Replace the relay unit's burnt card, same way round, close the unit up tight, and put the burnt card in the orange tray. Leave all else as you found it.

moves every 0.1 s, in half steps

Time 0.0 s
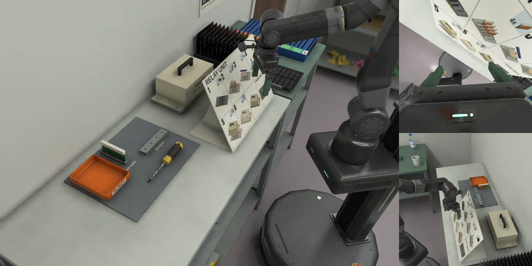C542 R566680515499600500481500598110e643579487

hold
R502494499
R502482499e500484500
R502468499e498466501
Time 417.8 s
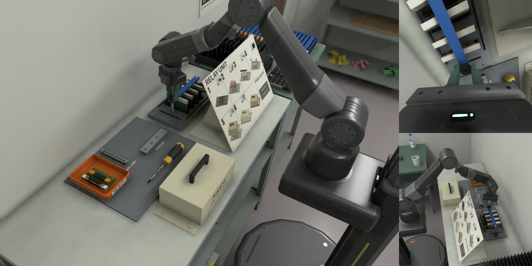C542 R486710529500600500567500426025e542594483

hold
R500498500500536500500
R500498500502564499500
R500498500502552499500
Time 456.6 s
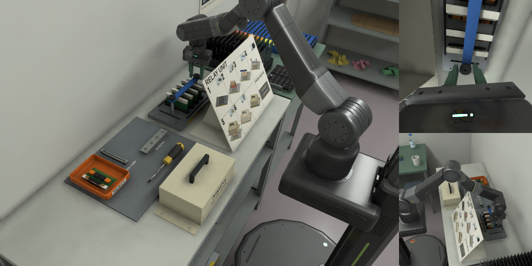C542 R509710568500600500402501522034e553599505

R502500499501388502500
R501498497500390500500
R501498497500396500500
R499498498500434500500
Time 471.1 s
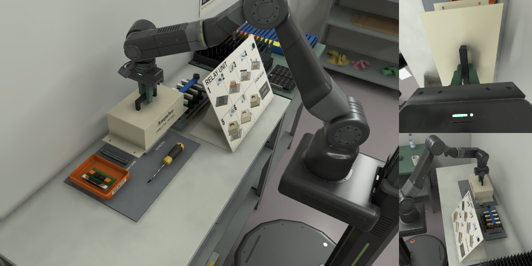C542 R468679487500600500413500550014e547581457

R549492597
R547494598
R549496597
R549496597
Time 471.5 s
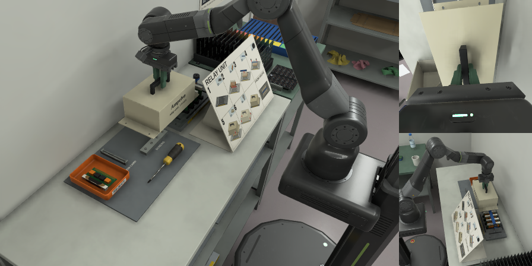C542 R478679508500600500414500550014e551579467

R549494597
R549494597
R548496595
R548496595
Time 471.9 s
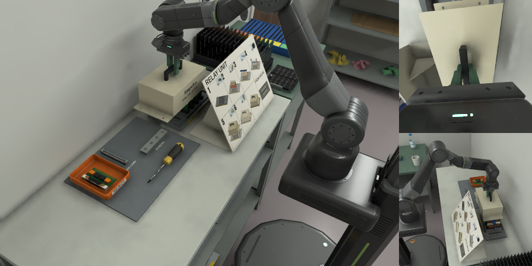C542 R488679529500600500414500550014e554580478

R544496590
R541496583500502500500
R531496561
R521498539
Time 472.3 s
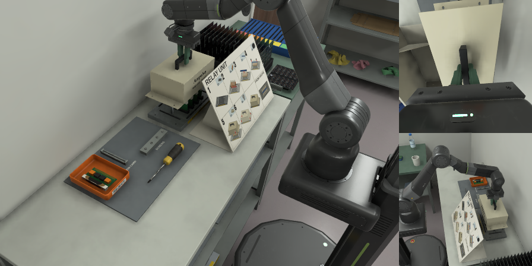C542 R497679547500600499414501551014e556583487

R510498516
hold
R501494497
hold
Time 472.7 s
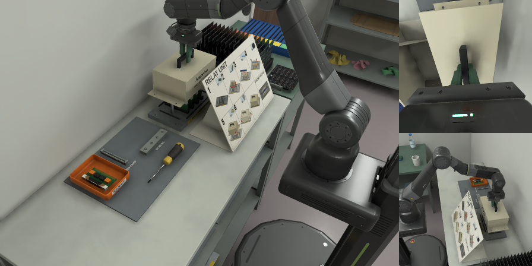C542 R498679549500600499414501551014e556583488

hold
hold
R500496496
R502496493
hold
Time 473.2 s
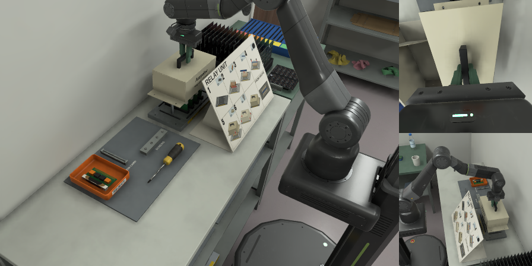C542 R498679549500600500414501551014e556583488

hold
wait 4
R502520499
R502546499
R501570497
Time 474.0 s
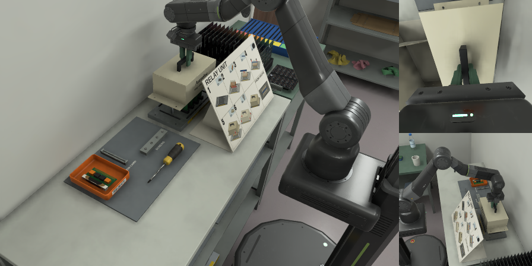C542 R498684549500600500414500551014e555585489

R501576497
R503566497
R504546499
R502526499
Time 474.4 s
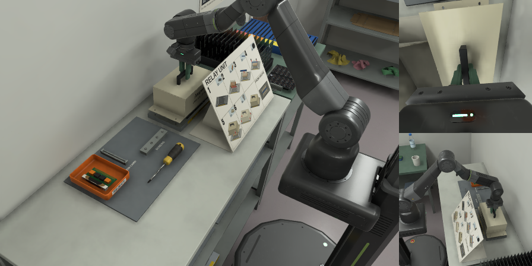C542 R498699549500600500414501551014e551590492

R501512497
R501506497
R501506497
R502506499
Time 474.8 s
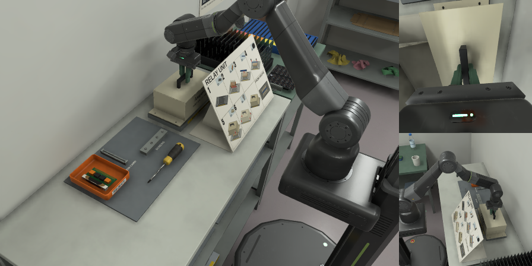C542 R498702549500600499414501551014e550592493

R502506499
hold
R501500497500500500500
hold
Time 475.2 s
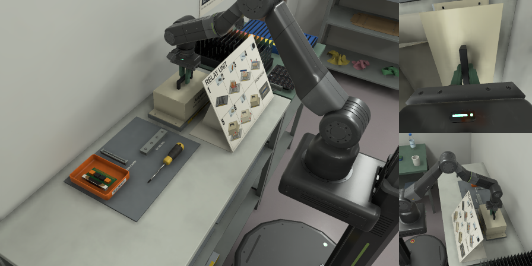C542 R498703549500600500414500551014e549592493

hold
R502500499500500500526
hold
hold
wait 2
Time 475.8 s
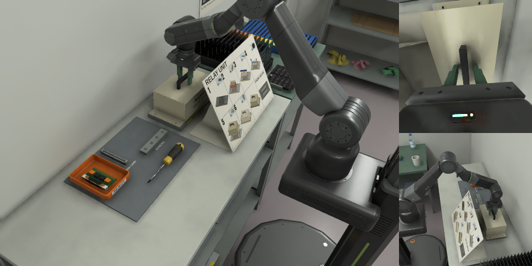C542 R498703549500600500414500551040e549592493

hold
hold
R501498497
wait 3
R502474499
R500448496
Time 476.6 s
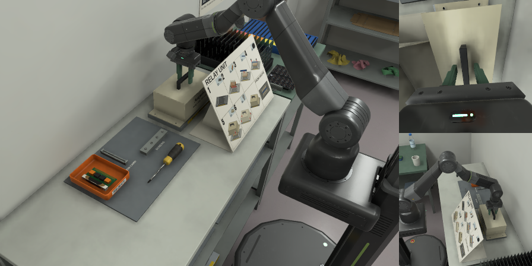C542 R498700549500600500414500551040e550591492

R493430475499500503500
R482432451498500501495
R470458426498500501500
R464492407498500501491
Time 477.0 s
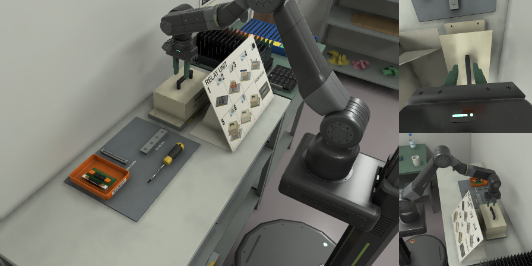C542 R493689537499600499414500551031e553584485

R462522403496500501500
R464536407496500501496
R468552412496500501500
R470564417497500503496
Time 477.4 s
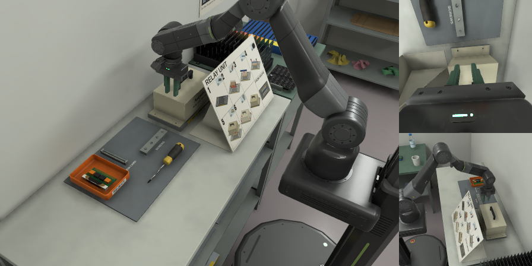C542 R485699517499600497414500551023e548585476

R473576427497500503500
R476580434497500503497
R479580442
R481574447496500501500
